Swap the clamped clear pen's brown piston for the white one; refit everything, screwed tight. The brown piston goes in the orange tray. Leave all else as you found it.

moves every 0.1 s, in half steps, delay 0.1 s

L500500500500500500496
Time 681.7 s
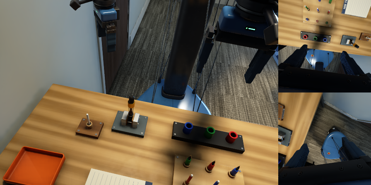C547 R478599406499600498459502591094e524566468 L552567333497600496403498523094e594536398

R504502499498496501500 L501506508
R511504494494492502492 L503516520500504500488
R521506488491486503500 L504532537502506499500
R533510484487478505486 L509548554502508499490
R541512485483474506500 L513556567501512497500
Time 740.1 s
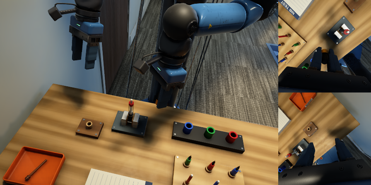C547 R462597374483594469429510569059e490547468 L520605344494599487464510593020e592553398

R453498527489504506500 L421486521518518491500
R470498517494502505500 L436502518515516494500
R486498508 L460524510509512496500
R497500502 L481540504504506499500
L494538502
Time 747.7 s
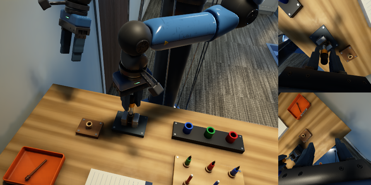C547 R453597380479591463430512570059e504543471 L503616348500600500419500442029e573554386

L501500502500394500500
L500500500500392500500
L500500500502392499500
L500498500502394499500
L500498500500394500500
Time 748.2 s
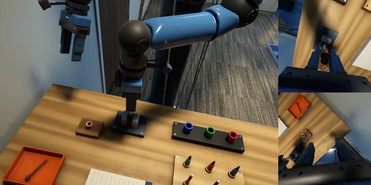C547 R453597380479591463430512570059e504543471 L503616348500600500507500400029e573554386

L500500500500394500500
L500500500500392500500
L500498500500392500500
L500498500500394500500
L500500500500394500500
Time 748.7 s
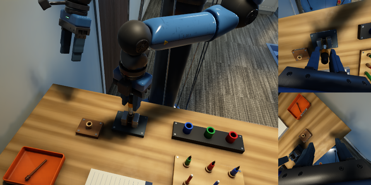C547 R453597380479591463430512570059e504543471 L503616348500600500589500454029e573554386

L500500500500392500500
L500500500500392500500
L500500500500394500500
L500500500500394500500
L500498500500392500500
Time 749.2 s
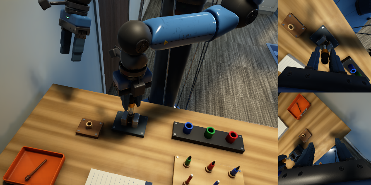C547 R453597380479591463430512570059e504543471 L503616348500600500585500552029e573554386

L500498500500392500500
L500500500500394500500
L500500500500394500500
L501500502500410500500
L501500502500452500500
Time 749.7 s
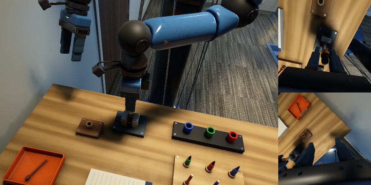C547 R453597380479591463430512570059e504543471 L503616348500600500500500600029e573554386

L500500500500486500500
hold
L500498500500500500471
hold
hold
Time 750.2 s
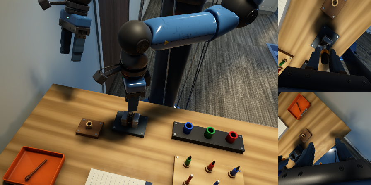C547 R453597380479591463430512570059e504543471 L503616348500600500478500598029e573554386

hold
L500500500
hold
L500500500500518500500
L500500500500560500500
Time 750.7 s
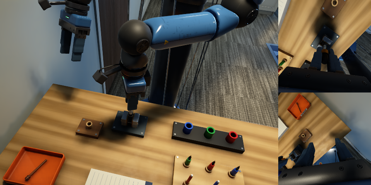C547 R453597380479591463430512570059e504543471 L503616348500600500478500598020e573554386

L500500500500594500500
L500500500500604500500
L500500500500606500500
L500500500500608500500
L500500500500606500500
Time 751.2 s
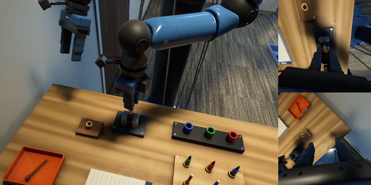C547 R453597380479591463430512570059e504543471 L503616348500600500556500583020e573554386

L500500500500606500500
L500500500500608500500
L499500498500608500500
L499500498500606500500
L499500498500606500500
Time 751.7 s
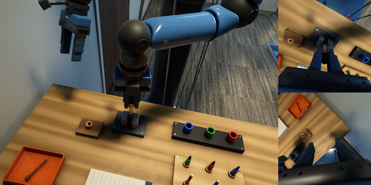C547 R453597380479591463430512570059e504543471 L503616348500600500600500495020e573554386

L499500498500606500500
L499500498501608502500
L499500498501608502500
L499500498500606500500
L497500500500606500500
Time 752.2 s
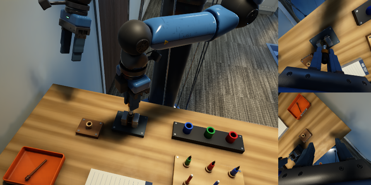C547 R453597380479591463430512570059e504543471 L503616348500600500548500412020e573554386

L497500500500608500500
L497500500500608500500
L497500500500608500500
L498500501500606500500
L498500501500606500500
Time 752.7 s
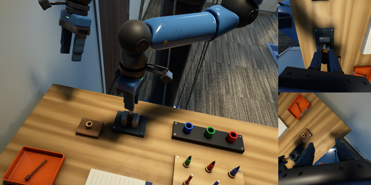C547 R453597380479591463430512570059e504543471 L503616348500600500450500414020e573554386

L498500501500608500500
L498500501500608500500
L498500501500606500500
L498500501500606500500
L498500501500608500500
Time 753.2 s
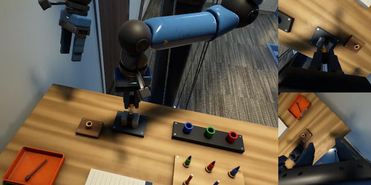C547 R453597380479591463430512570059e504543471 L503616348500600500400500498020e573554386

L498500501500608500500
L498500501500590500500
L500500500500548500500
hold
hold
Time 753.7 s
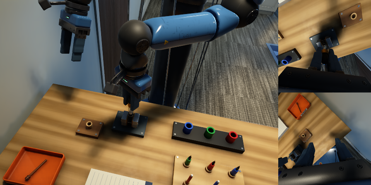C547 R453597380479591463430512570059e504543471 L503616348500600500430500572020e574554386

L500500500500500500510
L500500500500500500509
hold
hold
L498500501500496500500
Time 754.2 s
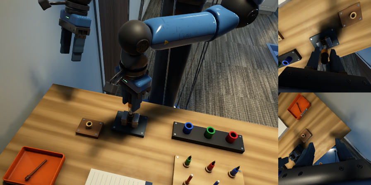C547 R453597380479591463430512570059e504543471 L503616348500600500431500572029e574554386

L500500500500464500500
L500500500500422500500
L500500500500398500500
L500500500500392500500
L500500500500392500500
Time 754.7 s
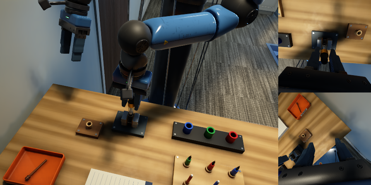C547 R453597380479591463430512570059e504543471 L503616348500600500402500520029e573554386

L500500500500394500500
L500498500500394500500
L500498500500392500500
L500500500500392500500
L500500500500394500500
